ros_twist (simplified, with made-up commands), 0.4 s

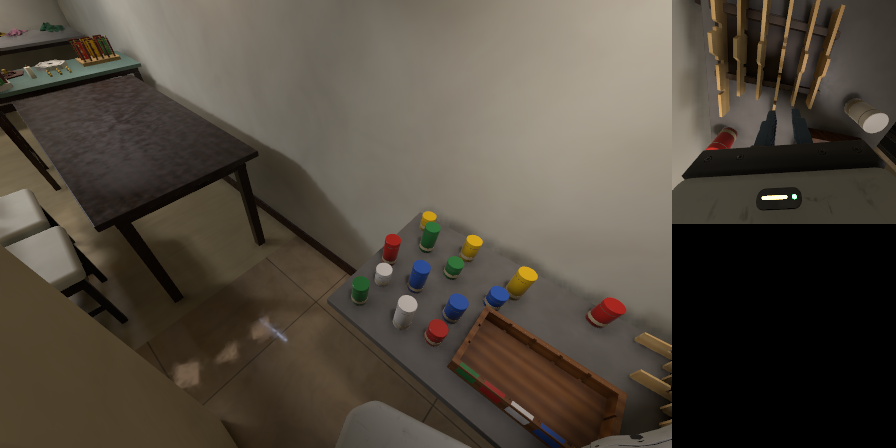R 478 -441 147, 0 1 -100, -100 0 0, 22. Base. Camera -3 184 773, 64 30 -71, 42 -91 0

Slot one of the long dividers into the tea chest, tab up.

twist: {linear: {x: -0.008, y: -0.155, z: -0.105}, angular: {x: 0.00, y: 0.00, z: -0.60}}
gripper: {position: 0.022}
cmd_vel: {linear: {x: 0.000, y: 0.000}, angular: {z: 0.000}}
